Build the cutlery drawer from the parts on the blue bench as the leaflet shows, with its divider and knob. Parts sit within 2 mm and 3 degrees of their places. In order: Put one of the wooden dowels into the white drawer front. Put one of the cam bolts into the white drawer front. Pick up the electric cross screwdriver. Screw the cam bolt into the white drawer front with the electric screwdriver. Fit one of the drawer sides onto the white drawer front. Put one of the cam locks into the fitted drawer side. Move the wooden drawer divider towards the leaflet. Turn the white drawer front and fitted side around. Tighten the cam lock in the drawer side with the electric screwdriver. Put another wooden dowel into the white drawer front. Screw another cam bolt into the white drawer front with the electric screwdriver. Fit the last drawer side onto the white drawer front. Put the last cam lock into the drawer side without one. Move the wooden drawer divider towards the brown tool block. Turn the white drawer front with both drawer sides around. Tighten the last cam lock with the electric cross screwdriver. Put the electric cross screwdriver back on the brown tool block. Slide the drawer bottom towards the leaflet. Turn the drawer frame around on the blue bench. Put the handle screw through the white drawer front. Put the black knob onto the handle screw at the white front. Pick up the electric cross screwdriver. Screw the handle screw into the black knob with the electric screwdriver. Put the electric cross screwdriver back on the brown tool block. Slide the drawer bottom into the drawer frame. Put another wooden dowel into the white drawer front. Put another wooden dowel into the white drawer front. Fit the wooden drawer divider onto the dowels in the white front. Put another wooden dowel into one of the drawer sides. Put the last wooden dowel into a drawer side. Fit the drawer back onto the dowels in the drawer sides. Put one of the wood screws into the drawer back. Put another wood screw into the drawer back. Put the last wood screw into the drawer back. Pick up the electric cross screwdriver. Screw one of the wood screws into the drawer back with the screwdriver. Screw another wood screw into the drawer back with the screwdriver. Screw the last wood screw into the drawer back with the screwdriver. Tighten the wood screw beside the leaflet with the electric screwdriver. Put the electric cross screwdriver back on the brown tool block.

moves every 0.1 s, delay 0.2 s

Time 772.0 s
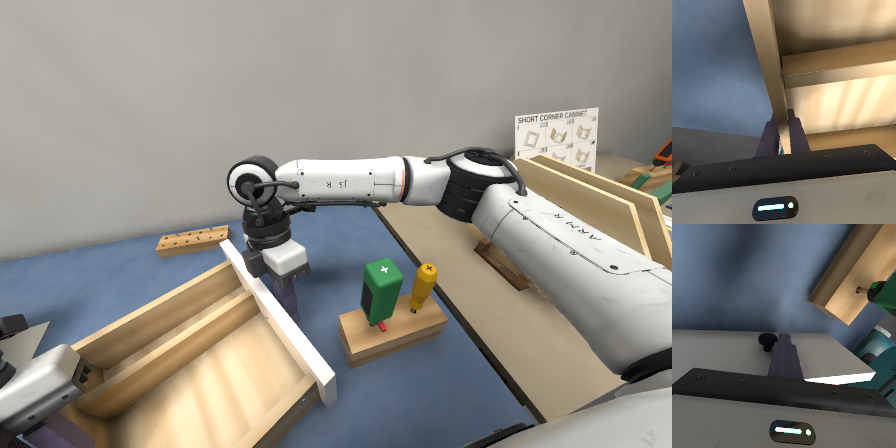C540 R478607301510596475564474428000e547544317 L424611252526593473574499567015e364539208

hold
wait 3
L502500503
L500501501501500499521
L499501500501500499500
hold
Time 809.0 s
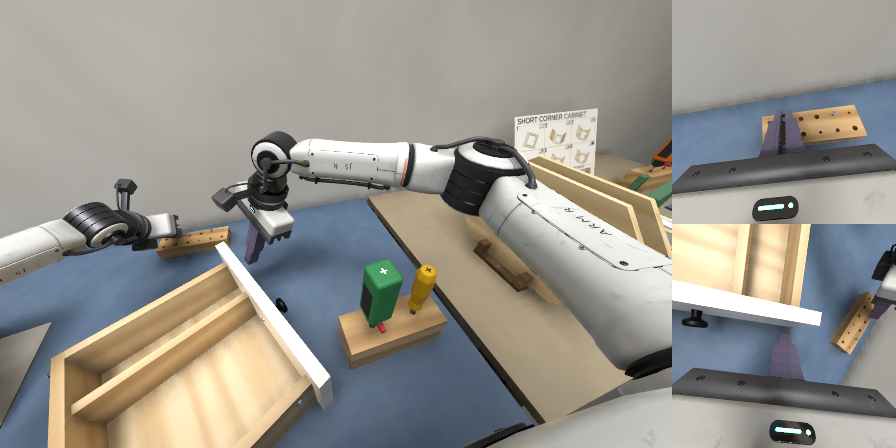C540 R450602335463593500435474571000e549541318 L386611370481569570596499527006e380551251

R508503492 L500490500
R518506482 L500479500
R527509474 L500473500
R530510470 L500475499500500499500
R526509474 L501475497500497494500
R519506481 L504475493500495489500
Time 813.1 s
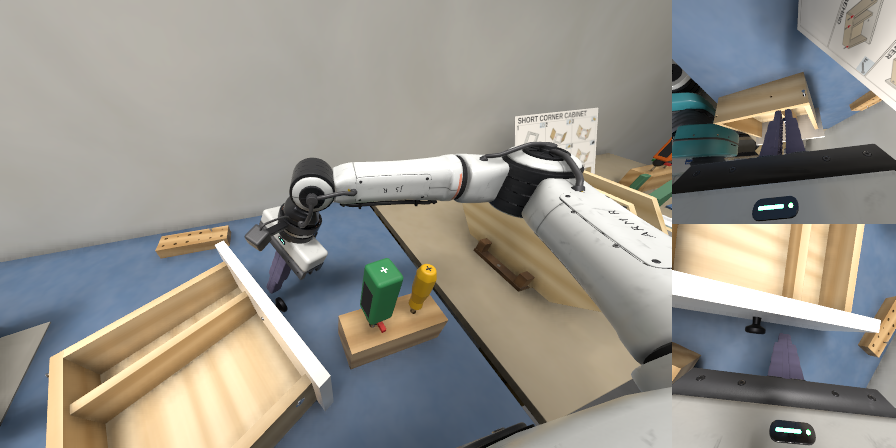C540 R466607320463593500435474571000e566542318 L386587262569566531451510587006e371541173

L508520488485494490500
L512524495485495491500
L513527499485495491500
L514529501485495491500
L514529501485495492500
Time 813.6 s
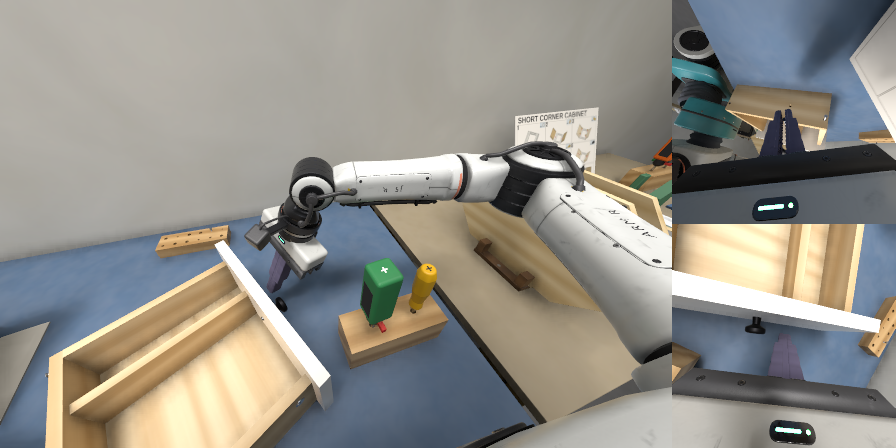C540 R466607320463593500435474571000e566542318 L391598256578559521448543574006e370541176

L513526501487496493500
L510522501489497495500
L506513500493498497500
L502504500
hold
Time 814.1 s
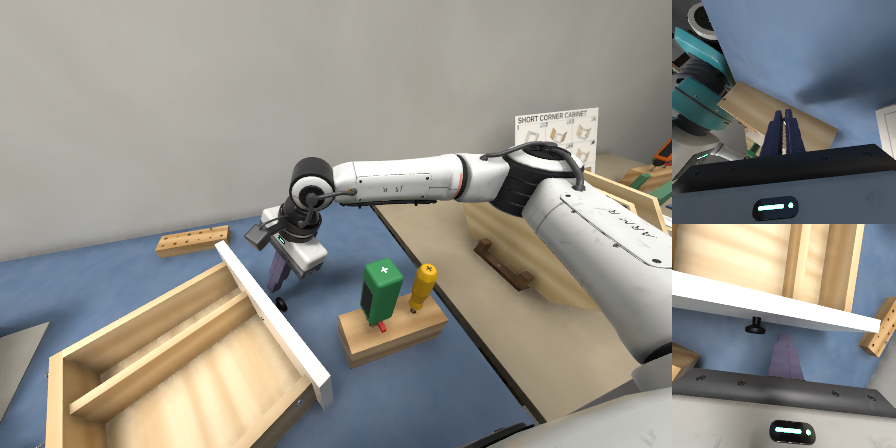C540 R466607320463593500435474571000e566542317 L398610256584553513450564559006e367544184

hold
hold
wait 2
R495500495
R491500491499499500500
R491500492
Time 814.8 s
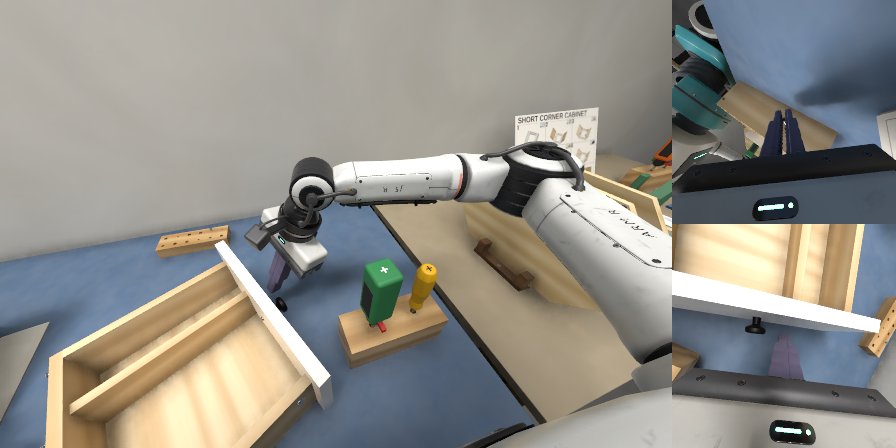C540 R465607319463593500435474571000e565542318 L397610256584553514450564558006e367544184

R494500495
R496500496
R497500497e497496500
R497500497
hold
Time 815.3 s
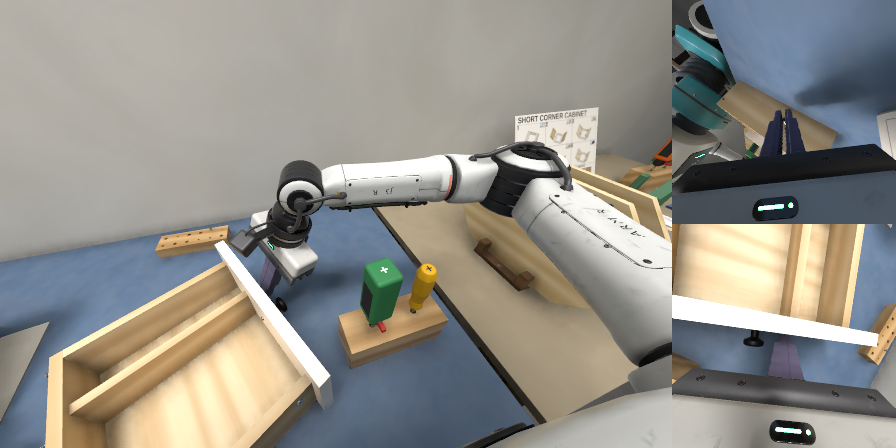C540 R462607316463593499434474571000e562542318 L397610256584553514450564558006e367544184

hold
hold
L505499504501501499500
L509499508501502499500
L508499508
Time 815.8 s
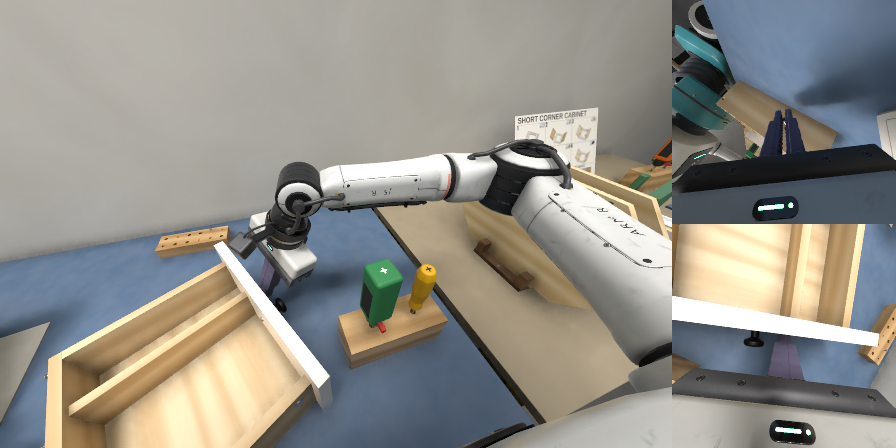C540 R462607316463593499434474571000e561541318 L398611257584552513451564559006e367544184

L505499506501500499500
L504500504
L503501503500500500500
L502500502
hold
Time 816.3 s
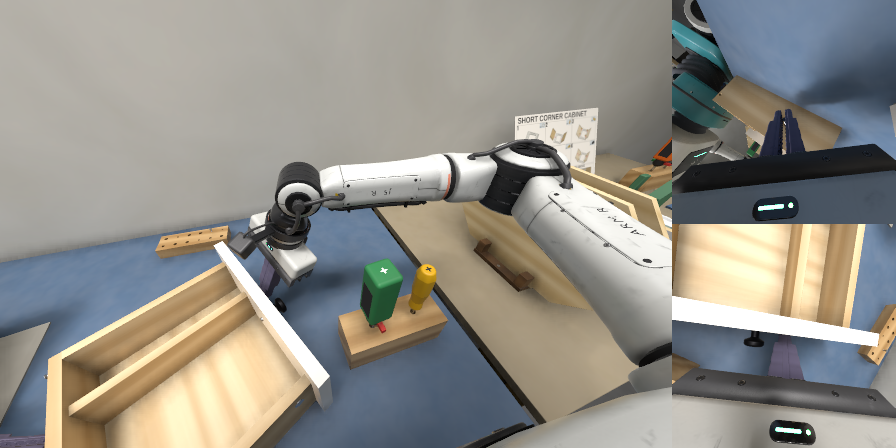C540 R462607316463593499434474571000e561541318 L401610259585551513452564560006e367545186

hold
L502500502
L503500503
R497500497499499501500 L505500505
R496500496 L507499507
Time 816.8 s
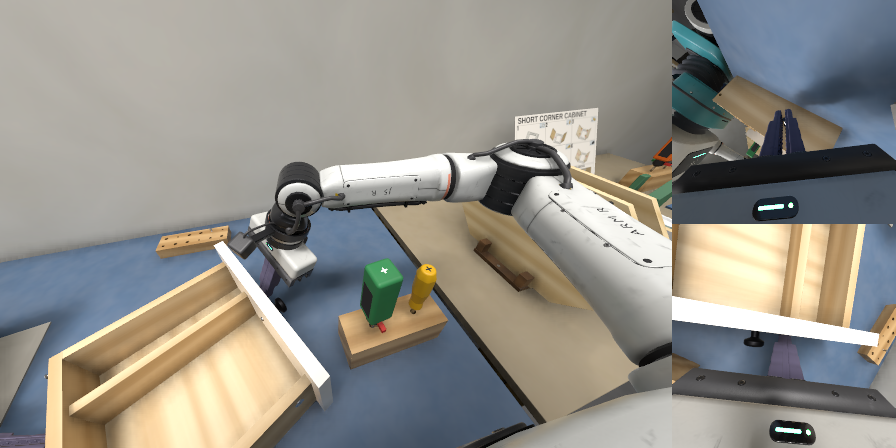C540 R462607316463593500434474571000e562541318 L401610260585552512452564560006e367545187

L506500505
R497499496 L504500504501499499500
R497499496499499502500 L504499504
L504499504
hold
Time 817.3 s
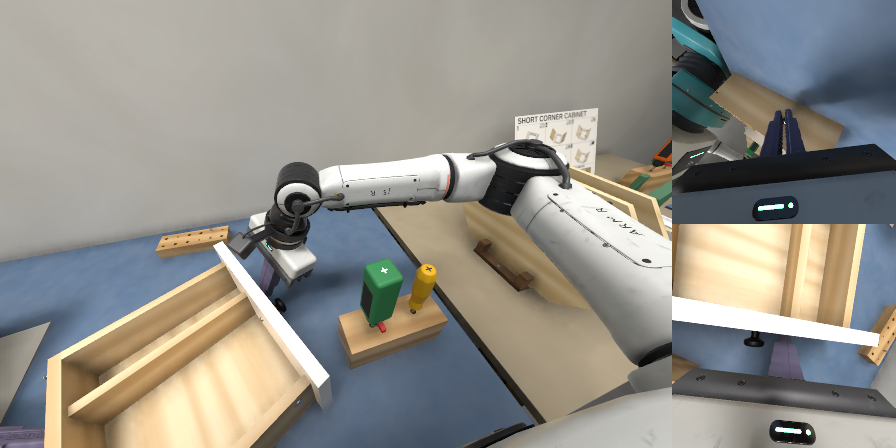C540 R462607316463593499434474570000e562542318 L404610261585551513452564560006e367545187

hold
R497499497499500501500 L502500502501500500500
R499499499500500500500 L501500501500500500516
R503500502 L500500501
R506500506
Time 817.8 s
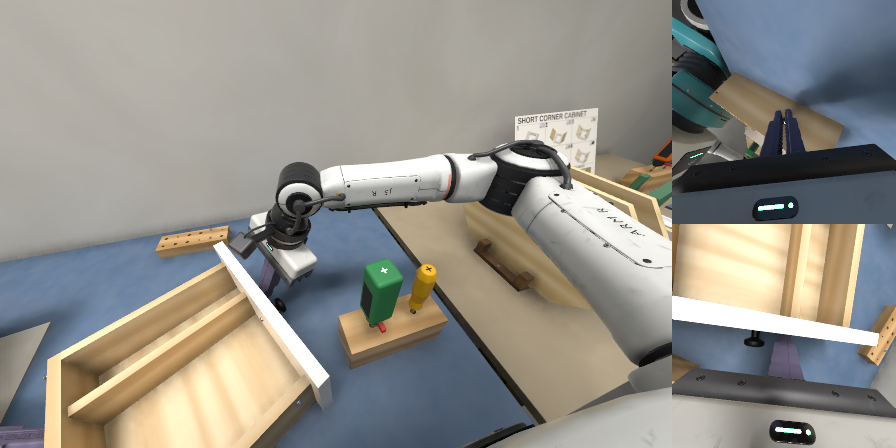C540 R461607316463593499434474570000e561541318 L403610261585552512452564560006e366545187

R508500508
R507500507
R504500504
hold
hold
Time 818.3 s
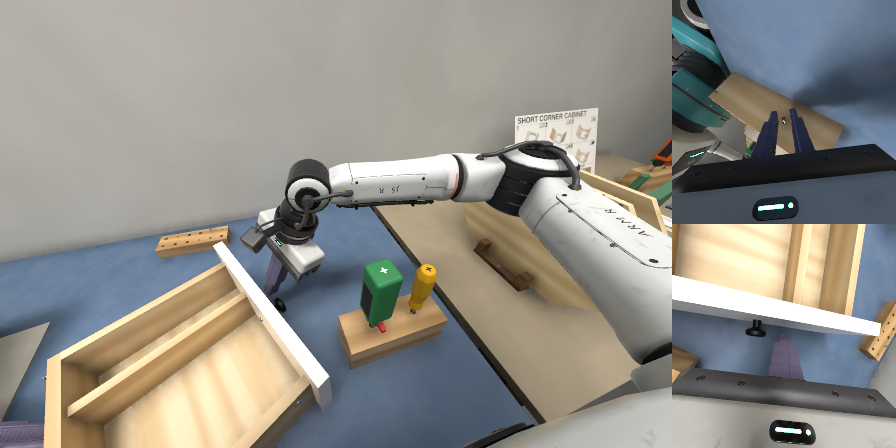C540 R465607319463593499434474570000e565542318 L403610262585551513452564560022e366545187

L498499499
L490496494501501500500
L483490492503501502497
L486481500507503505500
L494473510512505508500
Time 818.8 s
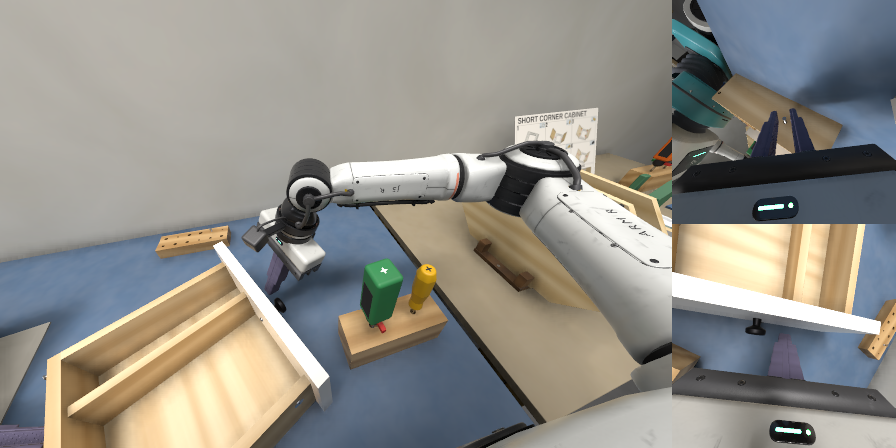C540 R465607319463593499434474570000e565542318 L400609260585551513452563561022e366545187

L499470515514506509500
L501469517515506509500
L501469518515507510500
L502469518515507510500
L502469518514507510500
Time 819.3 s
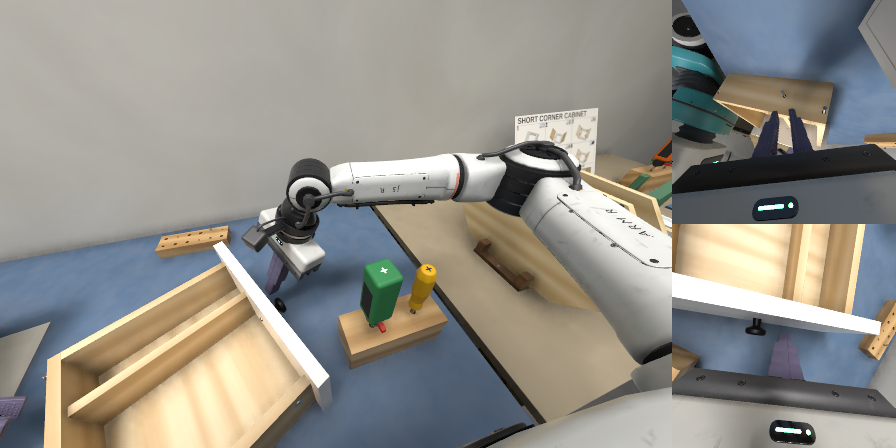C540 R465607319463593499434474570000e565542318 L398592267576562519451535580019e368542183

L501469517514507510500
L501470518514507510500
L501471518514508511500
L502474520513508511500
L502477523512508511500
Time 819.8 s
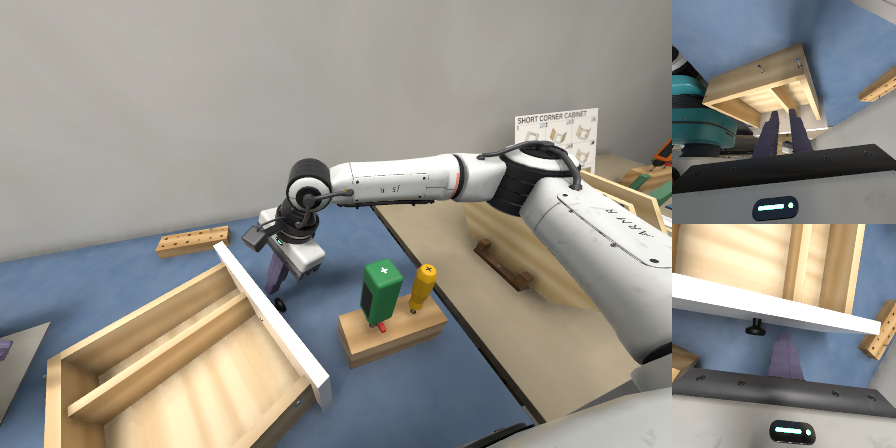C540 R465607319463593499434474570000e565542318 L399575277566570527460502592019e367542186

L502483527512508511500
L503489530512508512500
L503494532511509512500
L503498534511509512500
L504500536511509513500
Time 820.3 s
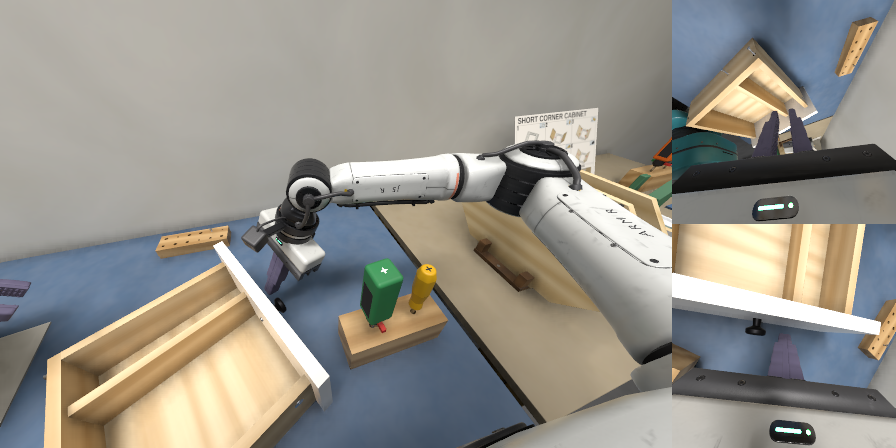C540 R465607319463593499434474570000e565542318 L400567292555576534478474594019e364542199

L504500537511509513500
L504501537510509513500
L503501537509509514500
L503501537509510514500
L504500537509510514500e506482525
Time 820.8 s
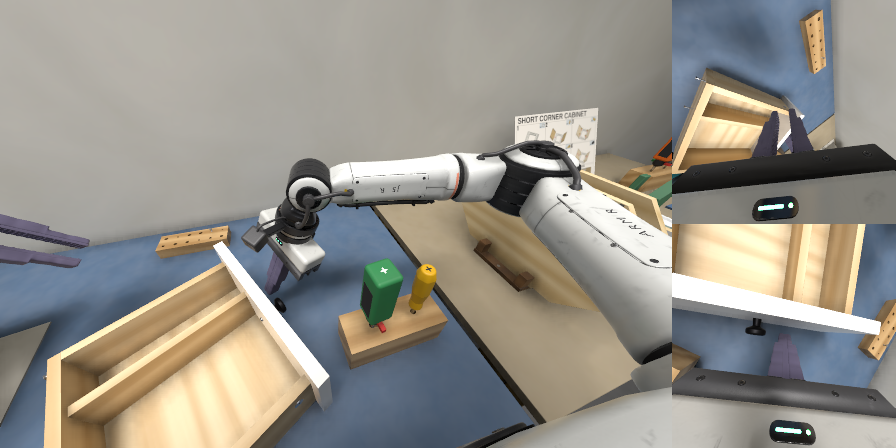C540 R465607319463593499434474570000e565542318 L403567312542581540504454589019e365542217

L503501537508510514500e507480525
L503499536508510514500
R500500500 L503501536507510514500
L503500537507510515500
L503502536506510515500
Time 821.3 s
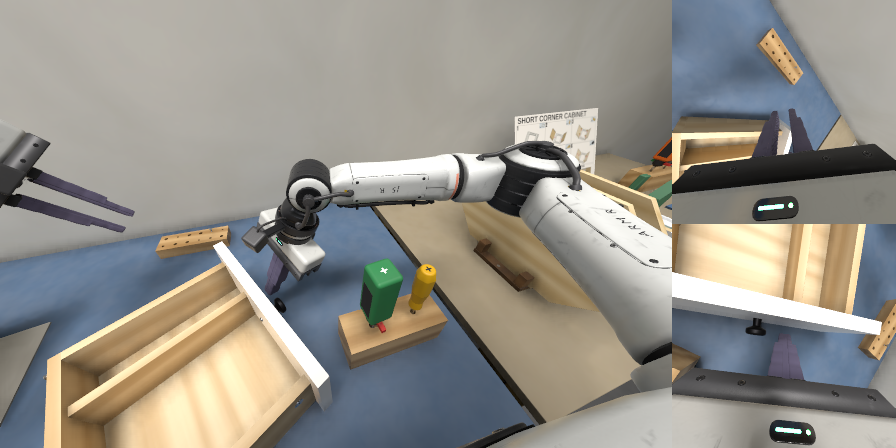C540 R465607319463593499434474570000e565542318 L405567333529585545535447577019e370536233

L503504535506510515500
L503508532506510515500
L502513529505510515500
L501520526504510515500
L501525523504510515500
